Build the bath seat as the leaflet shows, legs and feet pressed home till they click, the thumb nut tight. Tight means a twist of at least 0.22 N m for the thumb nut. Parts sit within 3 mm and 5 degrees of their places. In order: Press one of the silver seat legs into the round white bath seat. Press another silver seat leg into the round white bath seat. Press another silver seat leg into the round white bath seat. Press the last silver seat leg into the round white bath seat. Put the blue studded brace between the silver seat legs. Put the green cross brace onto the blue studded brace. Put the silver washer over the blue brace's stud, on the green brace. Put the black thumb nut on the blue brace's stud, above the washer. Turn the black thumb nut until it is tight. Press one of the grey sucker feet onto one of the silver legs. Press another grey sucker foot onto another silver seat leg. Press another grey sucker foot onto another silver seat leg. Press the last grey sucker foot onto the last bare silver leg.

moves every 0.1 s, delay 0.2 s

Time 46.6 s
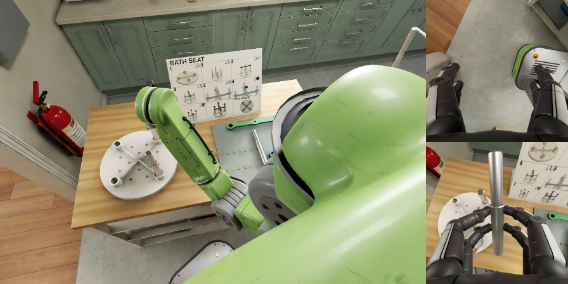C558 R456633360475579556591500541018t518484645i518517646m482517646r482484646e516634287 L391726185500600500567500574126t518574647i518426647m482426647r482574647e460639211 E460557

R457508473518493514500
R461523467520494513500
R464532463521496513500
R466538461522496513500
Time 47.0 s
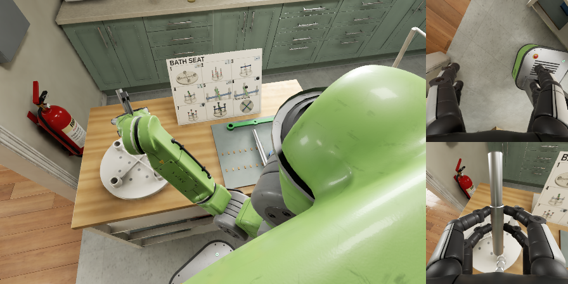C558 R435630352454558567585507552018t518484645i518517646m482517646r482484646e519639280 L391726185500600500567500574126t518574647i518426647m482426647r482574647e460639211 E460557

R466540461522496512500
R466541463521496511500
R468540466519496510500
R475538473515497508500
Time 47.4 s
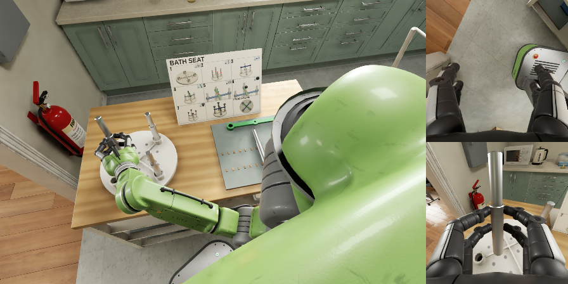C557 R419643337444527578582504558018t518484645i518517646m482517646r482484646e528645274 L391726185500600500567500574126t518574647i518426647m482426647r482574647e459639211 E460557

R483533481510497506500
R493524490505498504500
R499515496502499502500
R502507500
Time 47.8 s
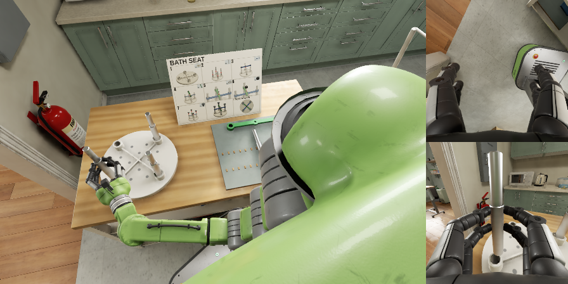C557 R408658325439502579579500561018t518484645i518517646m482517646r482484646e523646274 L391726185500600500567500574126t518574647i518426647m482426647r482574647e460639211 E460557

hold
hold
hold
hold
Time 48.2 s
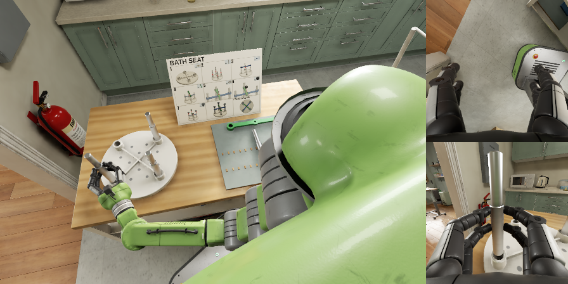C558 R407662324438500579579500562018t518484645i518517646m482517646r482484646e522646274 L391726185500600500567500574126t518574647i518426647m482426647r482574647e460639211 E460557

hold
hold
R502499501
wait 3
R501500499
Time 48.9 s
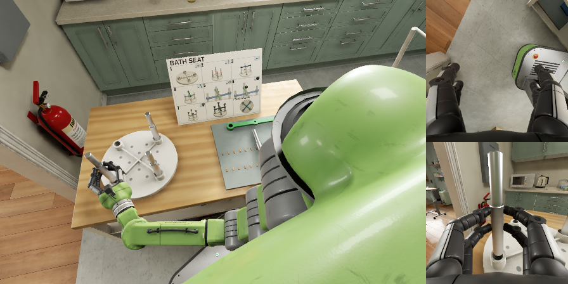C558 R408662324438500579579500562018t518484645i518517646m482517646r482484646e522646274 L391726185500600500567500574126t518574647i518426647m482426647r482574647e460639211 E460557

R501502499
R502503499
R502503499
R502504500
R501504500
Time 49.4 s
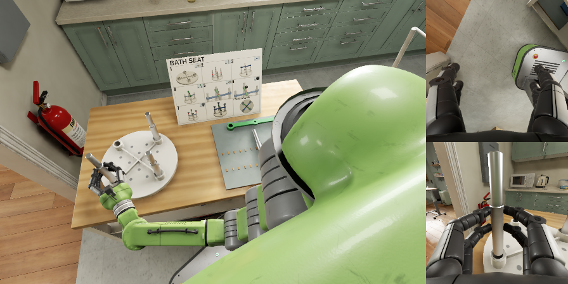C557 R408663324438500579579500562018t518484645i518517646m482517646r482484646e522646274 L391726185500600500567500574126t518574647i518426647m482426647r482574647e460639211 E460557

R501505500
R501504500
R501505500
R501505500
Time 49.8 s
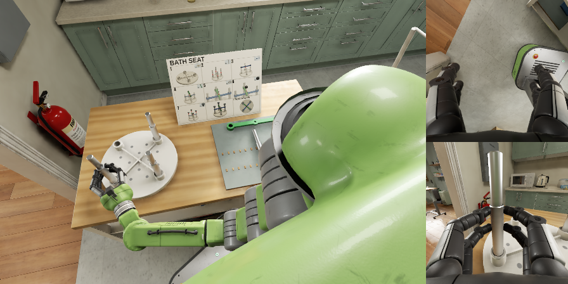C557 R408665324438500579579500562018t518484645i518517646m482517646r482484646e521646274 L391726185500600500567500574126t518574647i518426647m482426647r482574647e460639211 E460557

R502505500
R502504500
R501505500
R501505500t500525487i500459474r500539476
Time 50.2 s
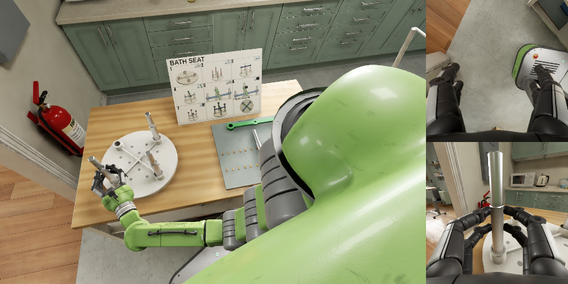C557 R408667324438500579579500562018t518484645i518517646m482517646r482484646e521646274 L391726185500600500567500574126t518574647i518426647m482426647r482574647e460639211 E460557

R501504500
R501504500
R501505500
R502505500
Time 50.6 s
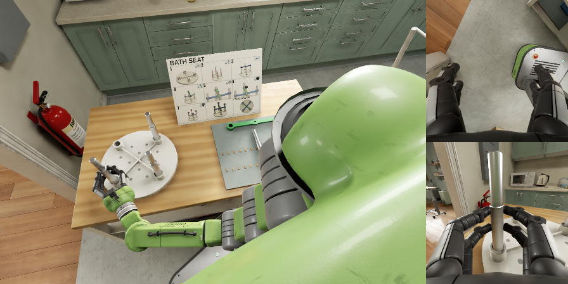C557 R408669324438500579579500562018t518484645i518517646m482517646r482484646e520646274 L391726185500600500567500574126t518574647i518426647m482426647r482574647e460639211 E460557

R502504500
R501504500
R501505500
R501505500
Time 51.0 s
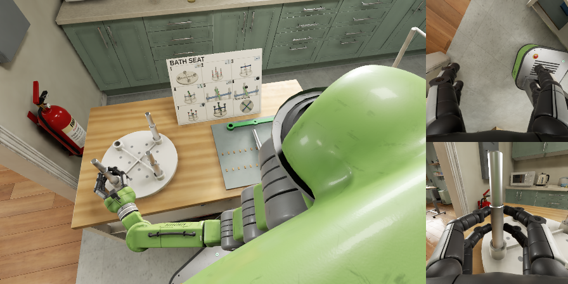C557 R408671324438500579579500562018t518484645i518517646m482517646r482484646e519646274 L391726185500600500567500574126t518574647i518426647m482426647r482574647e460639211 E460557

R502507500
R501508500
R501510500
R502512500
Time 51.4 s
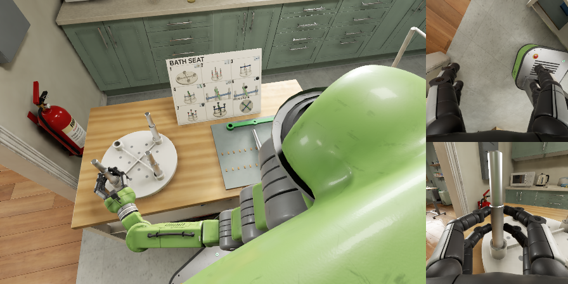C557 R407672324438499579579501562018t519484645i518517646m482517646r482484646e518646274 L391726186500600500567500574126t518574647i518426647m482426647r482574647e459639212 E460557

R500500501500500500500t500527485i500460475m500460475r500539475
R501500500499500499500
hold
R501501500
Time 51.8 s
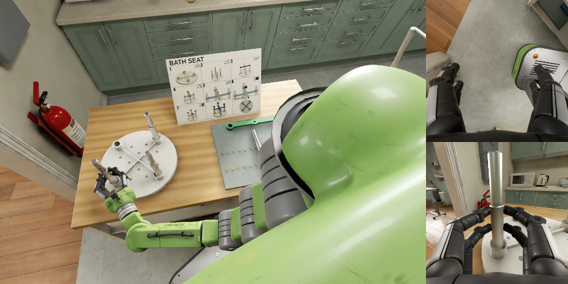C557 R407672325438499579579501562018t519484645i518517646m482517646r482484646e517646274 L391726186500600500567500574126t518574647i518426647m482426647r482574647e459639212 E460557

hold
hold
R501499500
R501498500
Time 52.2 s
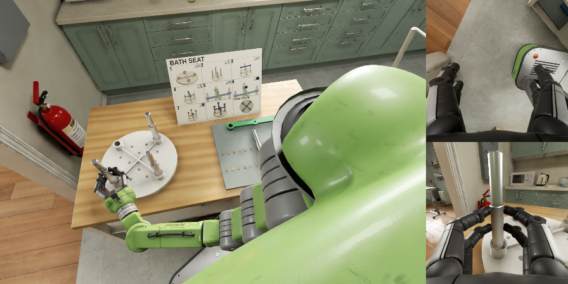C557 R407672324439499579579501561018t519484645i518517646m482518646r482484646e518646274 L391726185500600500567500574126t518574647i518426647m482426647r482574647e459639211 E460557

R501497500
hold
hold
hold
hold
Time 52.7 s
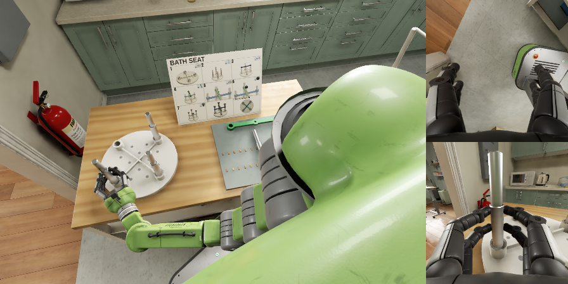C558 R408672324438500579579500562018t518484645i518517646m482517646r482484646e519646274 L391726185500600500567500574126t518574647i518426647m482426647r482574647e460639211 E460557

R501500499t500514494i500478490m500478490r500522490
R501503499t501500500i500499500m500499500r500501500
Rt500499500i500501500m500501500r500499500
R502503500t500498500i500501500r500498500
Rt500498500i500501500m500501500r500498500
Rt500498500i500501500m500501500r500498500
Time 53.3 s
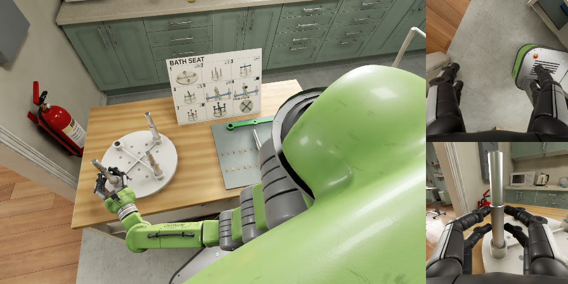C557 R407672324438499579579501562022t519482646i518520647m482520647r482482646e518646274 L391726185500600500567500574126t518574647i518426647m482426647r482574647e459639211 E460557

Rt500493500i500507500m500507500r500492500
Rt500494501i500506500
Rt500495501m500505500
hold
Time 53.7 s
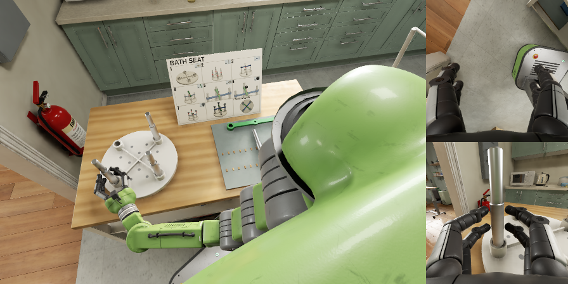C558 R408673324438500579579501562031t519477646i518524647m482524647r482477646e519646274 L391726185500600500567500574126t518574647i518426647m482426647r482574647e460639211 E460557

hold
R501499500
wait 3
R504498497
R507496493
R512491487
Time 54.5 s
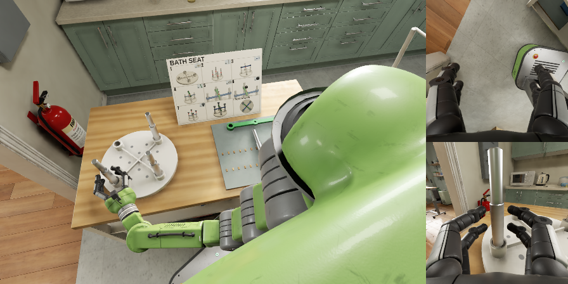C557 R408673324438500579579501562037t519474647i518527647m482527647r482473646e519646274 L391726185500600500567500574126t518574647i518426647m482426647r482574647e460639211 E460557

R517486482
R526482479499502499500
R536483480497505497500m500499500
R546488487494510495500
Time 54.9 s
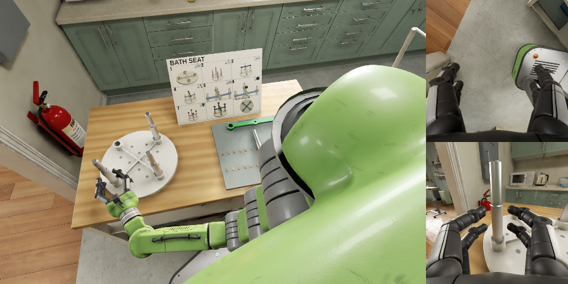C558 R412670319438500579579501562037t519474647i518527647m482527647r482473646e524646273 L391726185500600500567500574126t518574647i518426647m482426647r482574647e460639211 E460557

R554495495491514493500
R560501500489517491500
R562505503488519490500
R564507505488520490500
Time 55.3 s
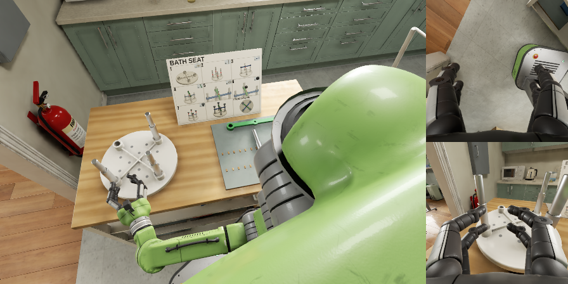C557 R430665314448511585585500552037t519474647i518527647m482526647r482473646e537646275 L391726185500600500567500574126t518574647i518426647m482426647r482574647e459639211 E460557

R564507506488520490500
R563507507487519489500
R561506510486519489500
R558505519484518490500
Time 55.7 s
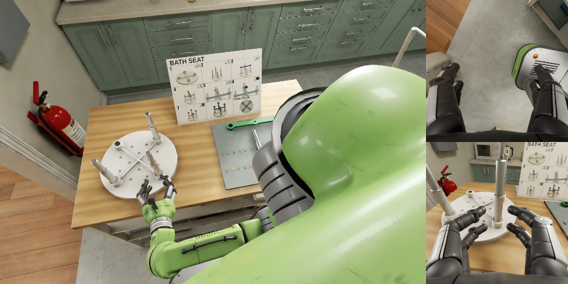C557 R457668315474532591595494529037t519474647i518527647m482526647r482473646e547644278 L391726185500600500567500574126t518574647i518426647m482426647r482574647e459639211 E460557

R553503529482516491500
R548501540479514492500
R544499547477513493500
R541498551477512493500
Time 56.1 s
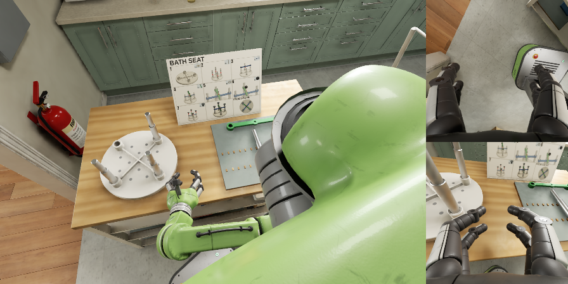C558 R483671324503557582598483508037t519474647i518527647m482526647r482473646e558641272 L391726185500600500567500574126t518574647i518426647m482426647r482574647e459639211 E460557

R539498552477510494500
R539498553477510494500
R541498554476510494500
R546500549477507496500
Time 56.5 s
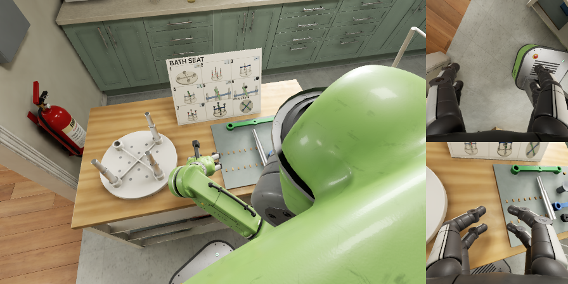C557 R498671342519578560597476501037t519474647i518527647m482526647r482473646e548641263 L391726186500600500567500574126t518574647i518426647m482426647r482574647e459639212 E460557

R551501541479504500500e473497543
R558503529481500505500e489497535
R564504520483496509500
R566506513485493512500
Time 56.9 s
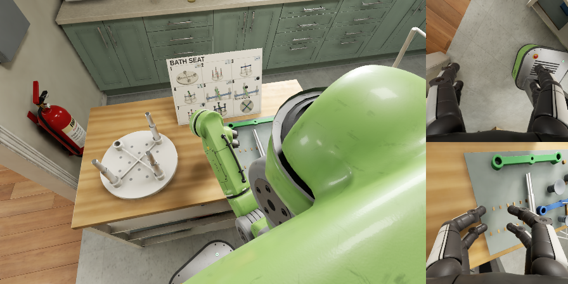C558 R517672360527592529596472501037t519474647i518527647m482526647r482473646e531641276 L391726185500600500567500574126t518574647i518426647m482426647r482574647e460639211 E460557

R565508509487492513500e513487526 Le500501500
R555510506489493511500
R542511505492495509500
R525511503495497505500
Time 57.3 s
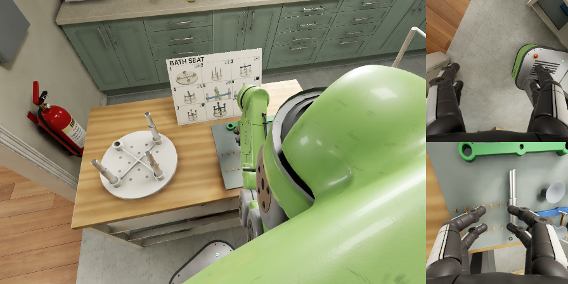C558 R542675366509599509598490514037t519474647i518527647m482526647r482473646e532639288 L391726185500600500567500574126t518574647i518426647m482426647r482574647e459639211 E460557

R513508501498499502500
R504504499
hold
hold
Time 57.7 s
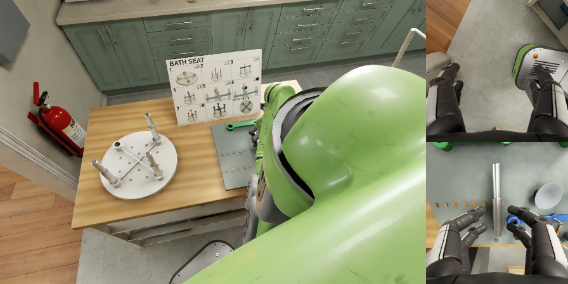C558 R553680367499600500598501520037t519474647i518527647m482526647r482473646e536637294 L391726185500600500567500574126t518574647i518426647m482426647r482574647e459640211 E460557

hold
hold
R500500499
hold
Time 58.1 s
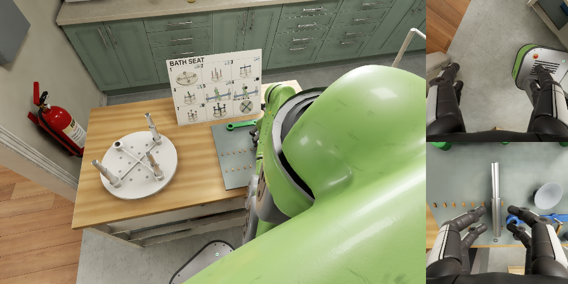C558 R554681367500600500598500520037t519474647i518527647m482526647r482473646e537637295 L391726185500600500567500574126t518574647i518426647m482426647r482574647e459640211 E460557

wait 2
R500504499
R500509499
R500516499
R500522499499500500500
R499524499
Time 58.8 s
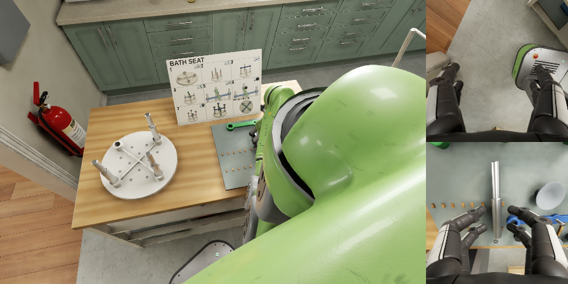C558 R554683367500600500598500519037t519474647i518527647m482526647r482473646e536638294 L391726185500600500567500574126t518574647i518426647m482426647r482574647e459640211 E460557

R500522499
R500516498
R500510499
R500504499
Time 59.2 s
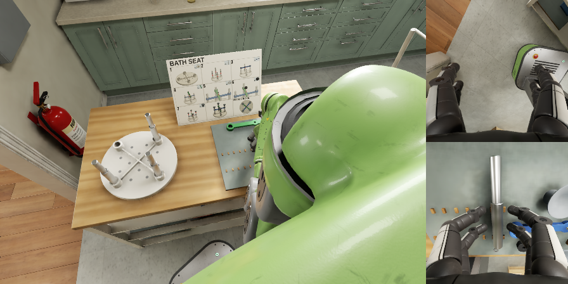C558 R553692367500600499598500519037t519474647i518527647m482526647r482473646e536640293 L391726185500600500567500574126t518574647i518426647m482426647r482574647e459640211 E460557

hold
hold
Rt500503500i500497500m500497500r500502500
Rt500508500i500491500m500492500r500508500
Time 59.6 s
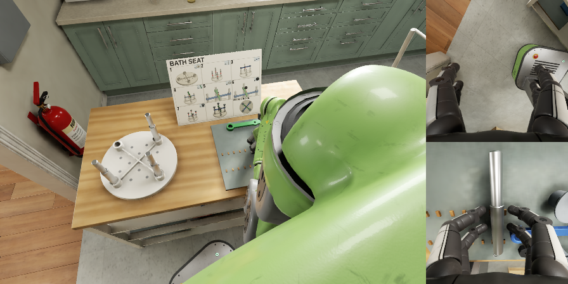C558 R553695367500600499598500519037t519474647i518527647m482526647r482473646e536640293 L391726185500600500567500574126t518574647i518426647m482426647r482574647e459640211 E460557

Rt500512500i500488500m500488500r500511500
Rt500508500i500489500m500490500r500511500
Rt500502500i500499500m500500499r500504500
Rt500507497i500490496m500490496r500507497
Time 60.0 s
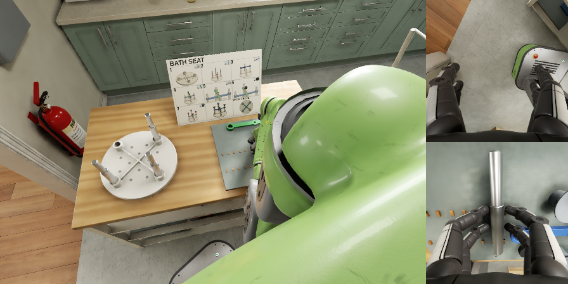C558 R553695367500600499598500519023t519481647i518520647m482520647r482479646e536640293 L391726185500600500567500574126t518574647i518426647m482426647r482574647e459640211 E460557

Rt500519492i500474488m500474488r500523489
Rt500529485i500460477m500460478r500537479
Rt500531483i500455471m500457473r500540475
hold
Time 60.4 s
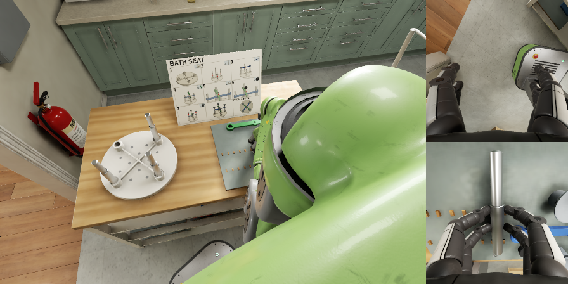C558 R554695367500600499598500519019t519484646i518519647m482518646r482483646e536640293 L391726185500600500567500574126t518574647i518426647m482426647r482574647e459640211 E460557

hold
R499494499
R499487499
R498476500
R494467500501500499500e498489501 Le500501500
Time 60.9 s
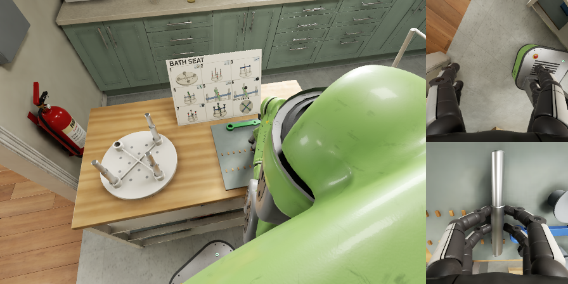C558 R553694367500600499598500519018t519485646i518518647m482517646r482484645e536640293 L391726185500600500567500574126t518574647i518426647m482426647r482574647e459640211 E460557

R483462501502501496500
R469463502503501494500
R455469502504502492500
R445473503505503491500
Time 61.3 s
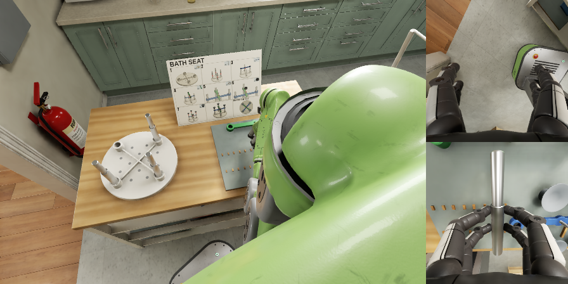C558 R550683367502600501598497519018t519485646i518518647m482517646r482484645e535637292 L391727185500600500567500574126t518574647i518426647m482426647r482574647e459641211 E460557

R439476503505504490500
R438477503506504490500
R438477501508502493500
R440475499511501496500
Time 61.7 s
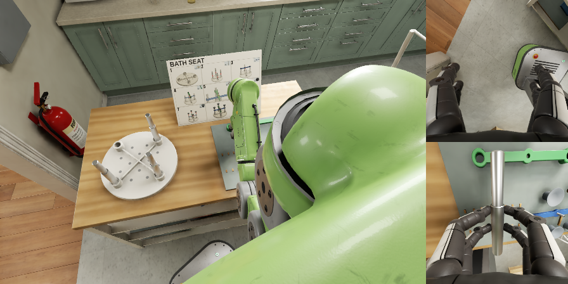C558 R529671369516598508598483514018t519485646i518518647m482517646r482484645e529635292 L391727185500600500567500574126t518574647i518426647m482426647r482574647e459641211 E460557

R442474494514500501500
R443473490517498505500
R444473487518497508500
R444472486519496509500
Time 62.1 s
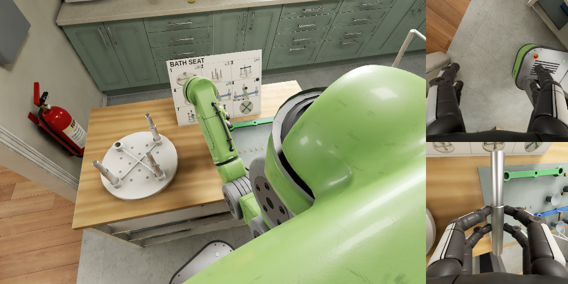C558 R504661369523595523596474508018t519485646i518518647m482517646r482484645e522633292 L391727185500600499567500574126t518574647i518426647m482426647r482574647e460641211 E460557

R444472487520496510500
R444473487520496510500
R444473487520496510500
R444473487520495510500
